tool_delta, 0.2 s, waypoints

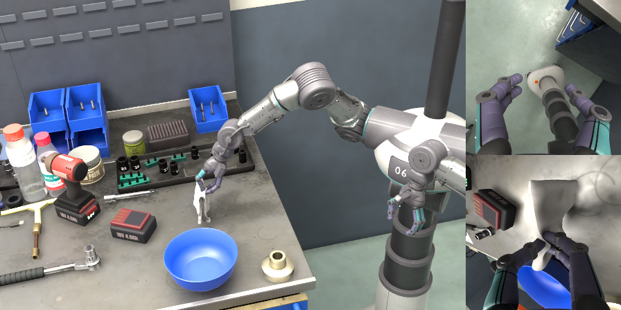R -130 879 1077, -47 88 -10, 86 48 18, 0, tips 0 -3 93, 8 5 96, -8 5 96. L 313 853 891, -23 97 -12, -59 -5 80, 45, tips 0 29 96, 8 -27 97, -8 -28 97. Camera 985, -4 58 81, 100 7 0

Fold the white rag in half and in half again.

R502526500517500500500t500511494i500489495m500490495 L500500500500500500501t500500500i500500500m500500500
